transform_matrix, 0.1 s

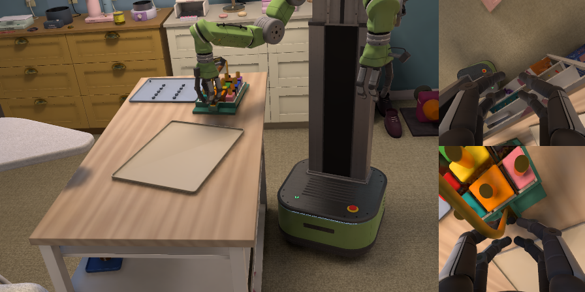R 417 -371 70, 2 -1 -100, 37 93 0, 17, tips 18 -18 146, 18 15 147, -18 11 144, -18 -8 144. L 528 239 206, 0 0 -100, 94 -34 0, 22, tips 18 19 146, 18 -19 146, -18 -19 146, -18 19 147. Base. Camera 1790 441 768, -75 -43 -49, -45 89 -9
right matrix: -0.931 0.365 0.019 0.417 0.365 0.931 -0.008 -0.371 -0.020 -0.001 -1.000 0.070; gripper: 0.017; thumb: 0.018 -0.018 0.146; index: 0.018 0.015 0.147; middle: -0.018 0.011 0.144; ring: -0.018 -0.008 0.144
left matrix: 0.336 0.942 0.004 0.528 0.942 -0.336 -0.004 0.239 -0.002 0.005 -1.000 0.206; gripper: 0.022; thumb: 0.018 0.019 0.146; index: 0.018 -0.019 0.146; middle: -0.018 -0.019 0.146; ring: -0.018 0.019 0.147
base: 0.000 0.000 0.000

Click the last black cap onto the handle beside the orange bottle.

right matrix: -0.930 0.366 0.019 0.417 0.366 0.931 -0.007 -0.370 -0.020 0.000 -1.000 0.076; gripper: 0.019; index: 0.018 0.018 0.147; middle: -0.018 0.016 0.146; ring: -0.018 -0.017 0.146
